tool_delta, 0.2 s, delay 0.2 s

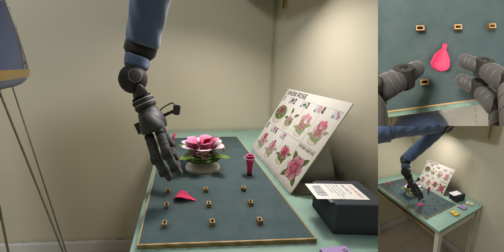R -46 274 660, 40 91 -15, -11 -11 -99, 44, tips 0 -34 177, 15 33 178, -15 32 178. Base. Camera 1174, 0 23 97, 100 2 0

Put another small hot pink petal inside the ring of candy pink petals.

R486498525499507501499t500500500i500500500m500500500 B500500499
